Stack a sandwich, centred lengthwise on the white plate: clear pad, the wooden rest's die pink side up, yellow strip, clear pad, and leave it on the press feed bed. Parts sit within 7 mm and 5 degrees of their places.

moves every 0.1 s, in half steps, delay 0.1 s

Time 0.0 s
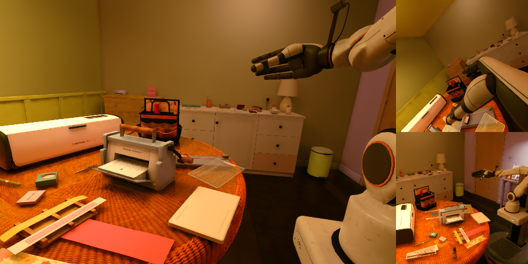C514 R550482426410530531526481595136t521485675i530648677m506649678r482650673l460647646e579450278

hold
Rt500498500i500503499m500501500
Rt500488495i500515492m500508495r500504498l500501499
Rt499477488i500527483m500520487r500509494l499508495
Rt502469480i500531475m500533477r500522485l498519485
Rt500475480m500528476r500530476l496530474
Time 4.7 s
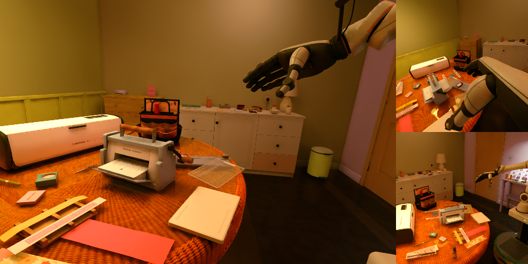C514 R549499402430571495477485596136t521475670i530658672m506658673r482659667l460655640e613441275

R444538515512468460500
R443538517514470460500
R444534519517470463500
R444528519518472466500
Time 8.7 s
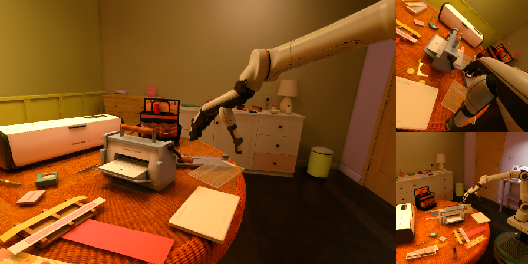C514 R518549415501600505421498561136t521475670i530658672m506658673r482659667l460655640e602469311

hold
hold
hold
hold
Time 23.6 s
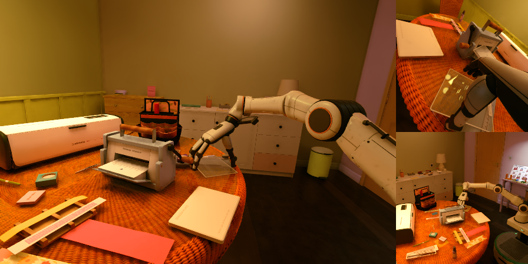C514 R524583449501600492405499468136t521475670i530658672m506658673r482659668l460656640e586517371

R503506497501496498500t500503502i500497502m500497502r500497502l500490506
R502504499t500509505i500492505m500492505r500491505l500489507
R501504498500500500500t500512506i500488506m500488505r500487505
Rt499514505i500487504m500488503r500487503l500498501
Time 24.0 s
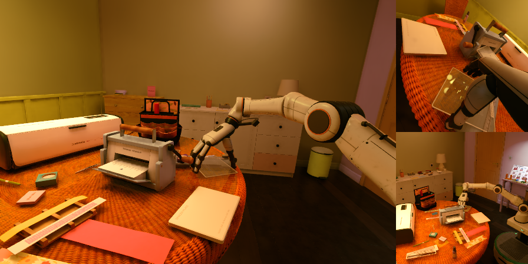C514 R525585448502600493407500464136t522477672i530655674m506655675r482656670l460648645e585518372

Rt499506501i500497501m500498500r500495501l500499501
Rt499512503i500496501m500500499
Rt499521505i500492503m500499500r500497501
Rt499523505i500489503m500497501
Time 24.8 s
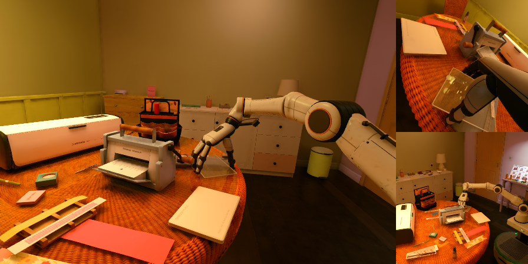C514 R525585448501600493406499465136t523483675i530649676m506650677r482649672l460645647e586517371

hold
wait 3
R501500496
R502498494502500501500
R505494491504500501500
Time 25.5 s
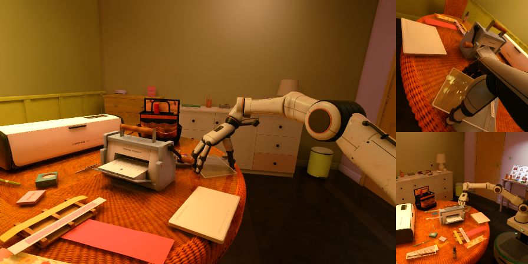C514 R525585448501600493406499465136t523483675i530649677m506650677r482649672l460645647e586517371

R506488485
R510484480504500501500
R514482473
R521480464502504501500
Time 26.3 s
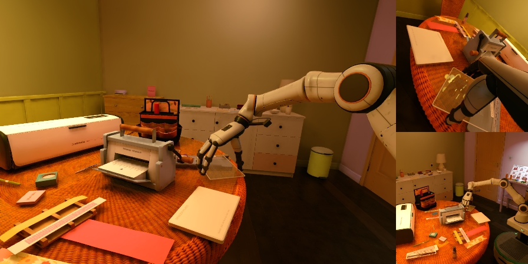C514 R531581435500600496404499473136t522483675i530649676m506650677r482649672l460645647e591497358

R514494431500530500500
R508496427500532500500
R499496425500532500500
R492498427500532500500
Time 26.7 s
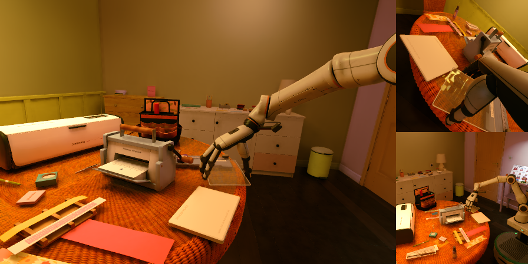C514 R533581420499600497400499495136t522483675i530649676m506650677r482649672l460645647e597483340

R486496427500530500500
R478496425500526500500
R472496425500524500500t500520504r500494502
R467498428500522500500
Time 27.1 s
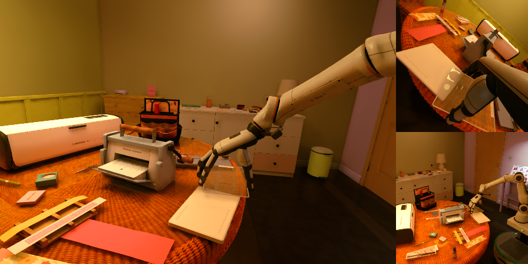C514 R529581405498600497402499518136t522483675i530649676m506650677r482649672l460645647e601475322

R464498429500520500500
R462498431500516500500
R462496435500514500500r500496501
R464498436500510500500
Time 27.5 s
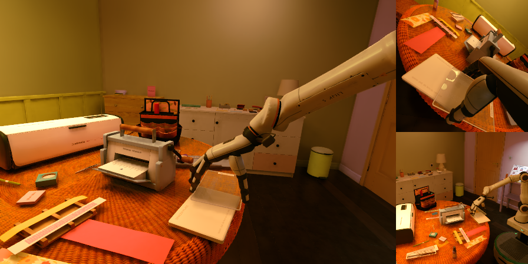C514 R521581390498600497405499532136t523484675i530649676m506650677r482649672l460645647e604472309

R468498439500508500500
R467500441
R470500444499504502500
R474498453
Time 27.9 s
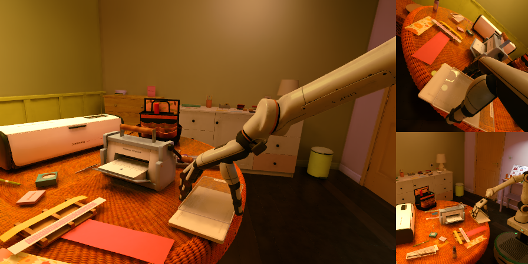C514 R513581377498600497407499538136t523484675i530649676m506650677r482649672l460645647e607471302

R479498463500502500500
R486498475
R492500483
R498498493499500502500t498519504r501495501
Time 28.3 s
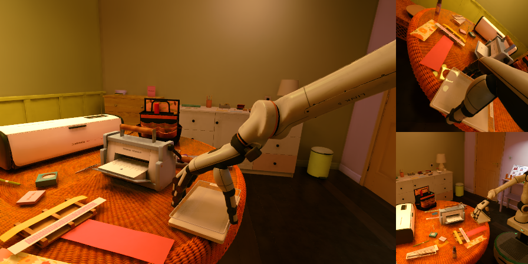C514 R509581370498600498408499539136t523484675i530649676m506650677r482649672l460645647e609471300

R499498496
hold
hold
hold
hold
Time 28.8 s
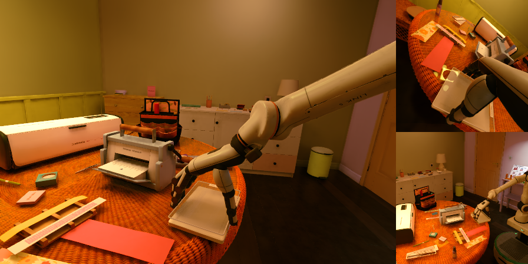C514 R509581369497600497408499539136t522483674i530649676m506650677r482649672l460645647e610471299

R501500502
hold
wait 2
R502500501
R502504501
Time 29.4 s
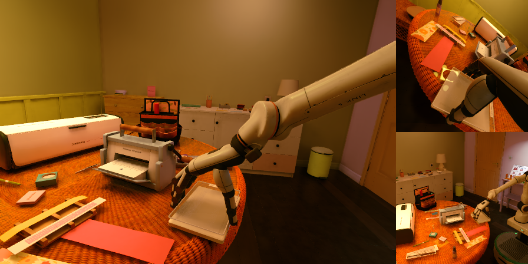C514 R509581369497600497408499539136t522483674i530649676m506650677r482649672l460645647e609471299

R502508501
R501512502500502500500
R501510502
R502510501t500514504i499492503r500497501
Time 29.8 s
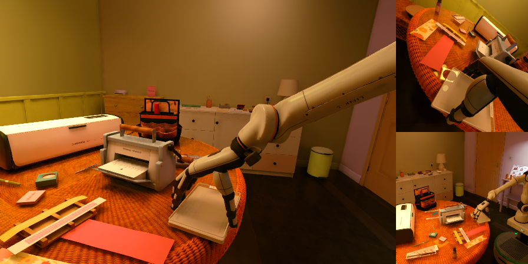C514 R509583370497600497408499540136t522483674i530649676m506650677r482649672l460645647e609471300

Rt500505501i500497501m500499500r500499500
R502502499t500499500i500500499m500501500r500501500
Rt500499500i500501499m500502499r500501500l500501499
Rt500499500i500502499m500502499r500502499l500502499
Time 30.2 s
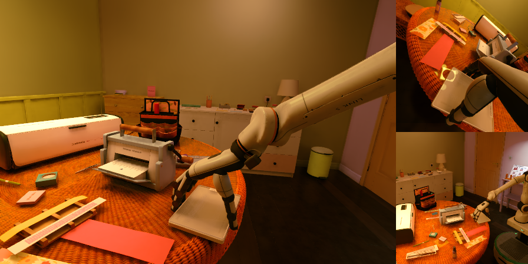C514 R509585370497600497408499540136t522481674i530650676m506650677r482650672l460645647e608471301

Rt500499500i500503499m500503498r500503499l500503498
R500496500t500495498i500506496m500506496r500506497l500506496
R500488500t499492496i500507496m500508496r500506497l500506496
R502478501t499494497i500505497m500505498l500506496
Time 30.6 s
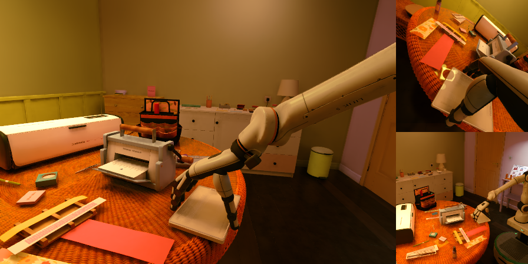C514 R509584370497600497408499540136t522478673i530654673m506655673r482655670l461646646e608471300

R502466499t499499498i500501500m500501500l500505497
R502458499i500498501m500498502l499505497
R502464499t500502500
R502474501
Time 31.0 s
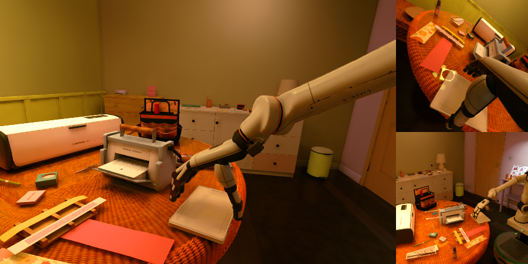C514 R510577370497600497408498540136t521476671i530656672m506658673r482658669l461652643e611471298

R502488501l500501499
hold
hold
Rl499504497
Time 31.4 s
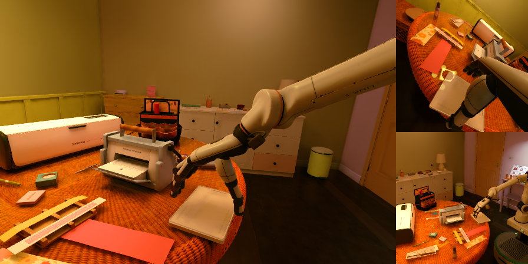C514 R510575370497600497408499540136t521477671i530656672m506657674r482658669l461651643e612471297

Rt500501501i499499501m500490501r500498500l499504497
Rt500503502i496497502m500456496r500468503l499496502
Rt500507504i493494503m501422470r501422484l504448509
Rt500509504i493493503m503421438r503410448l509411480
Rt500505502m503452444r504436427l509416441
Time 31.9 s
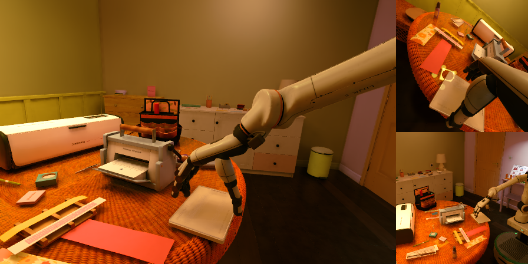C514 R510575370497600497408499540132t521479673i526653674m506610668r482620670l461637651e612471297

Rm502484468r503476444l507460434
Rm500497490l502493464
Rm500499492r500500493
Rt500503501r500500497l500500496
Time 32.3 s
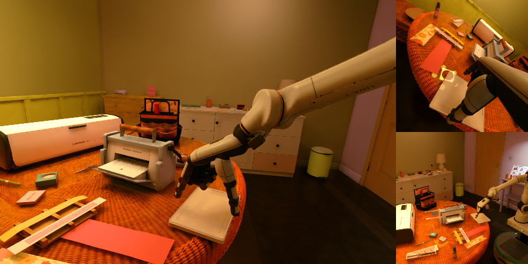C514 R510575370497600497408499540100t521484675i522648676m509563612r486557597l470555589e612471297

R496500499t500512502i500495502
R492498498t500518502i499489502
R488498499i499488502
R482498497t500510500i500491500
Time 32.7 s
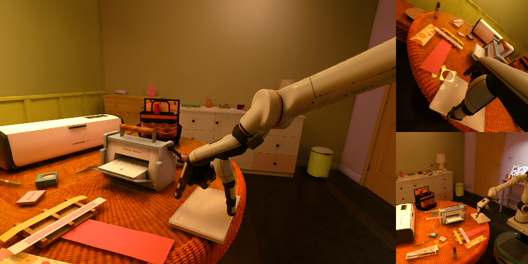C514 R509575369497600497408499540085t521495677i522641678m509562605r486557594l470555585e612471297

R472500496t500510500i500497498
R466498496t500511499
R460496495t500511500i500496499
R456498494502500501500t500510500i500491500
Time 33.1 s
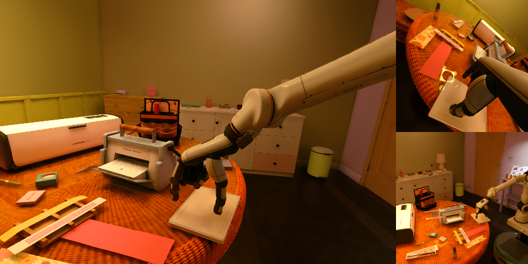C514 R503574369498600497408499540065t521509677i521630679m509562605r486557594l470555585e609471300

R454496495t500509497i500490500
R452496494500502500500t500509491i500490500
R452496494500502500500t500509486i500490499
R454498495t500506487i500490493
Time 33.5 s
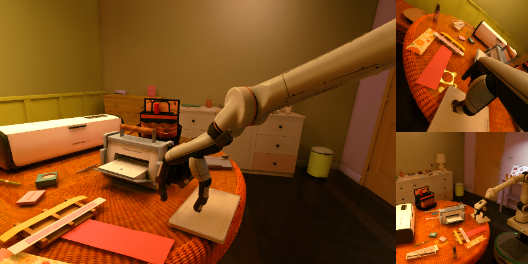C514 R493574368498600498409500541047t521522674i521620678m509562605r486557594l470555585e603471304

R454496493t501503491i501489485
R454496493t502507491i502488480
R452496494i502491488
R452498494502502501500t501509494i499499505m500500499r500501498l501501498
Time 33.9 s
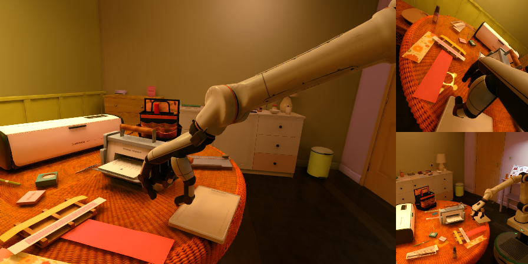C514 R483573367499600498409500541032t523530659i522604664m509562605r486557594l470555585e596473307

R450498492t500499499i500502501m500499500r500501500l500500499
R448498491t500499500i501499495m500500501
R446500493i501499492m500500501r500500501l500500501
R444502492t500501500i500498496
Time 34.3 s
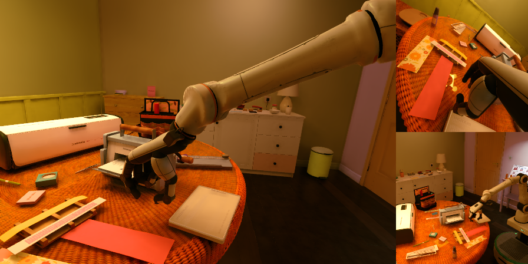C514 R472573366499600498409500542026t524534655i523601660m509561605r486557593l469555584e589475310

R441504489t501507498i500496500m500500498r500500499l501500499
R439504487t501514496i501489498m500499495r500500496l501501496
R437504486502500501500t500501500i500498499m501500500r500499500l501500500
R437504488t500494502i500502500m500500502r500500501
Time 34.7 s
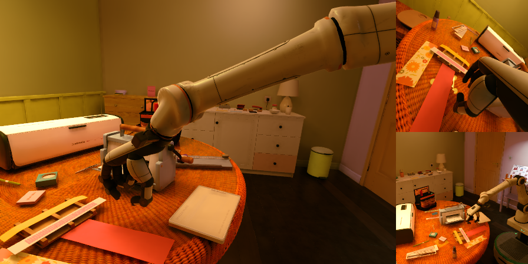C514 R460574364499600498409500542021t524538654i524598657m509562605r486557593l470555584e579478313

R437506488501502502500t499491503l500500502
R435506486501502502500l500500501
R435504486i500501500
R435504488
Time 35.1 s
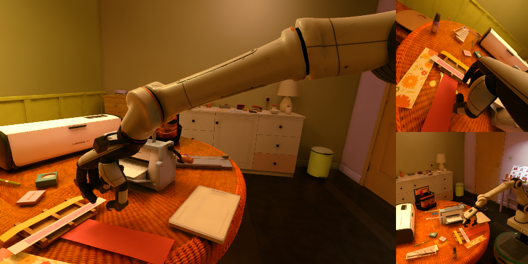C514 R446576361500600499409500542023t524535655i524598657m509562605r486557593l470556584e568484315

R439506489
R447504489
R453502491501500502500
R462502493
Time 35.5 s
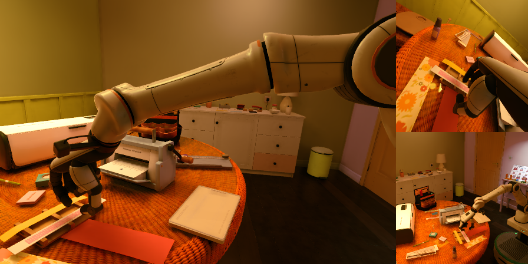C514 R430577358500600499409500542024t524535655i524598657m509562606r486557594l470556585e558491316

R473502494
R483500495
R490498497
hold
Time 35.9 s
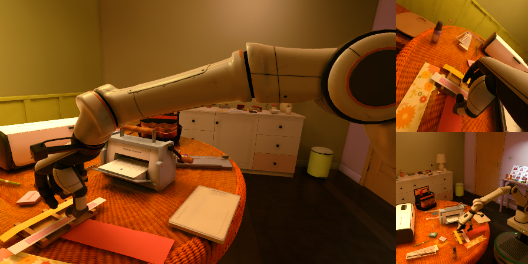C514 R423578357500600500409500542024t524535655i524598657m509562606r486557594l470556585e552496316

hold
hold
R502498501500502500500
hold
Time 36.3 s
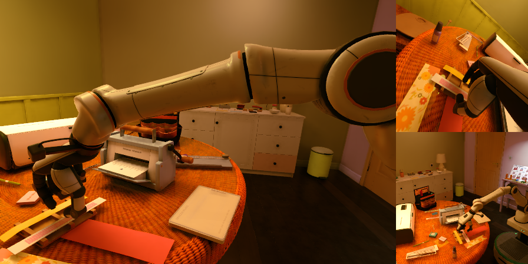C514 R423578357499600500409499542024t524535655i524598657m509562606r486557594l470556585e552496316

R502504501
R502512501
R502526501
R500534500
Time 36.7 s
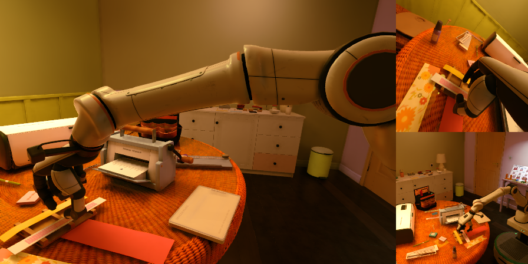C514 R423579357499600500410500543024t524535655i524598657m509562606r486557594l470556585e552496316

R500536500
R502528499
R502518499
R502514499
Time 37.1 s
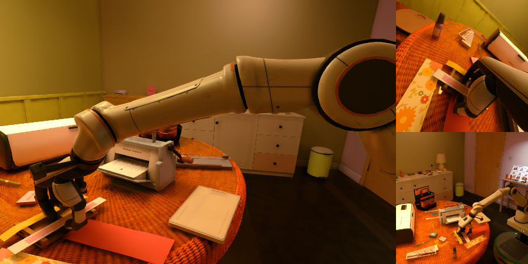C514 R423586357499600500410499543024t524535655i524598656m509562606r486557594l470556585e550498317

hold
hold
Rt500500499i499502502
hold
Ri499502503
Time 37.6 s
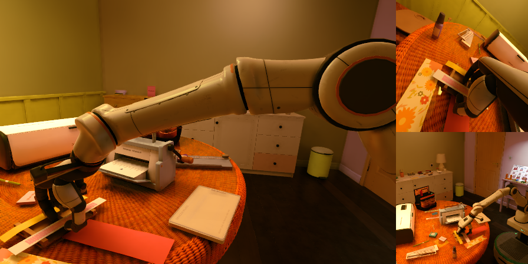C514 R422587357498600501410498543023t524535654i524597655m509562606r486557594l470556585e550498317

R504514499i499503503
R504516499
R502498501500500500500i499504504
R504498499
R505502497499500498500
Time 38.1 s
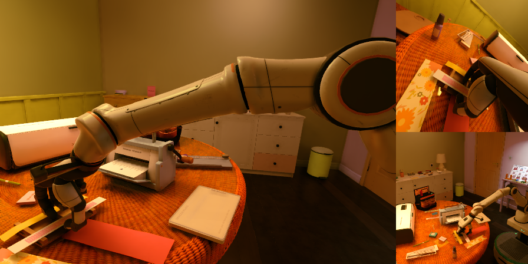C514 R422586358497600501410497543024t524535654i523599657m509562606r486557594l470556585e551497316

hold
Ri500501500
hold
Ri499500500
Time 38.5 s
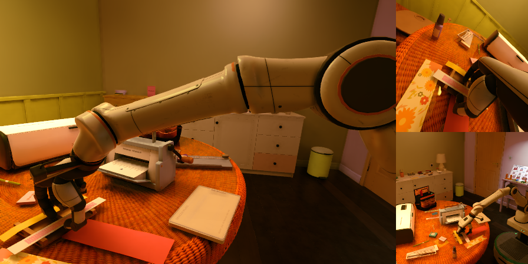C514 R422586357498600501410498543025t524535654i523600657m509562606r486557594l470556585e551497316

R504498499499500498500i500500501
R504490499i500499500
R504490499i500499500
Rt500502501i500501499
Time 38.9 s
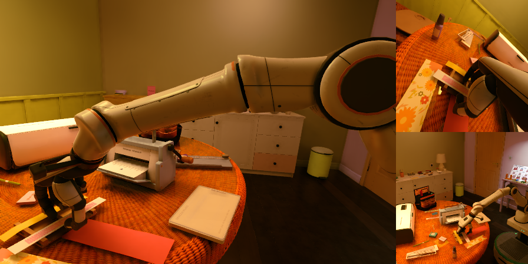C514 R423586357499600500410499543025t524534654i523600658m509562606r486557594l470556585e551497316

Rt501506500i501496499
R502496501i501494499
Ri501495500
Ri500495500
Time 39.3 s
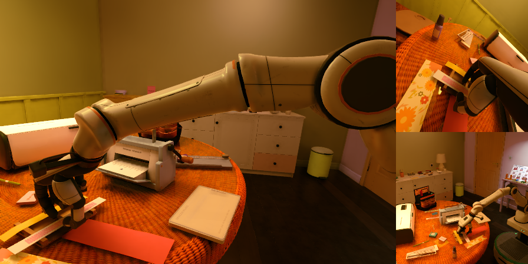C514 R423585357499600500410499543017t524540654i524595656m509562606r486557594l470556585e551497316

Ri500495500
Rt500501500
Rt500502500i501495500
Rt500503500i501495500
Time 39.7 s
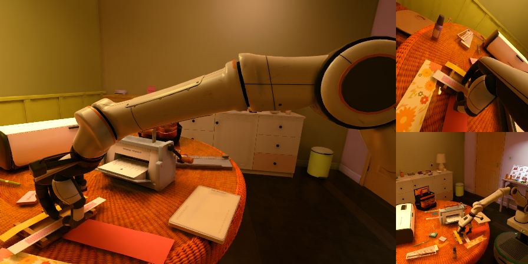C514 R423585357499600500410499543014t525541654i524591657m509561605r486557594l470556585e551497316

Rt500503500i501495500
Rt500503500i500495500
Rt500503500i500495500
Rt499503500i500495500
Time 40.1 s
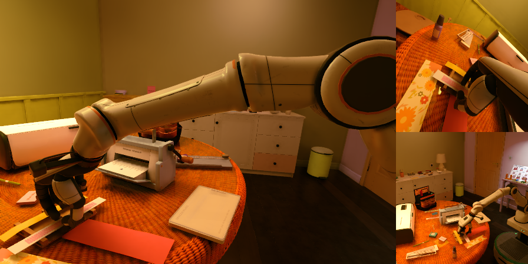C514 R423585357499600500410499543007t525544654i525585657m509561605r486557594l470556585e551497316

Rt500504501i501495500
Rt500504501i501495500
Rt500504500i500494500
Rt500504500i500494500
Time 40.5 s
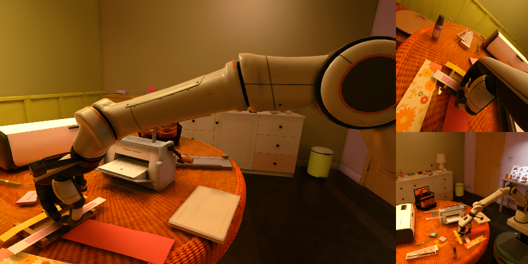C514 R423585357499600500410499543001t524548655i526580657m509561605r486557594l470556585e551497316

Rt500505499
hold
Rt500505500
Rt500504500i500498499
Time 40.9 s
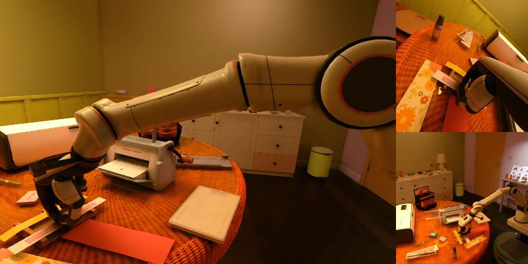C514 R423585357499600500410499543000t525554654i526575657m509561605r486557594l470556585e551497316

Rt500504500i501498499
Rt500500499
Rt500501499i501496498m499500498r500500498l500500498
Rt500501499i501496498m500500496r500500496l500500496
Rm500500495r500500496
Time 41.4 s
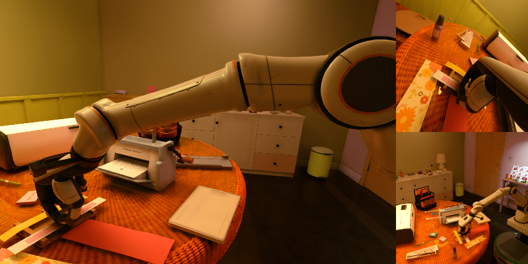C514 R423585357499600500410499543000t524556655i527575657m509561605r486557594l470556585e551497316

Rm500500496r500500496l501501496
Rm500500496r500501497
Ri500498499m500501497r500501497
Rl500500499
